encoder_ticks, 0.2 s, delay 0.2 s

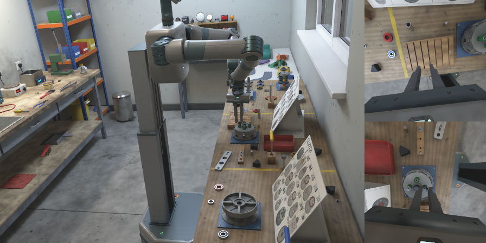R joints 93 4 -131 116 -107 52 -146, 418 0 112, 0 0 -100, -99 14 0, 19. L joints 73 53 -110 135 58 -75 89, 378 244 129, 0 0 -100, 1 -100 0, 29. Torso joints 919. Base. Camera 544 -1889 953, -22 89 -40, 98 20 -10
3109,2099,555,3365,826,2642,387,19,2881,2649,799,3589,2710,1191,3063,29,919,0,0,2048

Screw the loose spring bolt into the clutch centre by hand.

3110,2097,556,3364,829,2642,378,0,2881,2649,799,3589,2710,1191,3063,29,919,0,0,2048
